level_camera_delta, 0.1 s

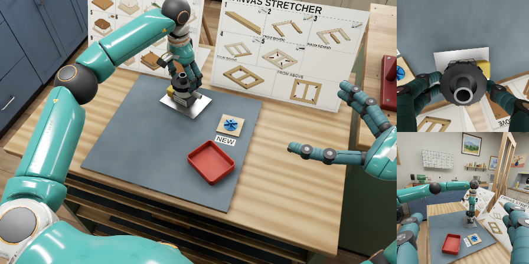R 191 438 349, -71 8 70, 69 -12 72, 126, tips 0 -75 146, 12 74 147, -12 74 147. L -78 699 723, -1 100 0, -71 0 70, 67, tips 0 43 145, 12 -41 146, -12 -41 146. Base. Camera 808, -4 80 60, 100 5 0

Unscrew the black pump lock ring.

R500500500 L500500500500500500507t500504500i500496500m500496500 B500500500
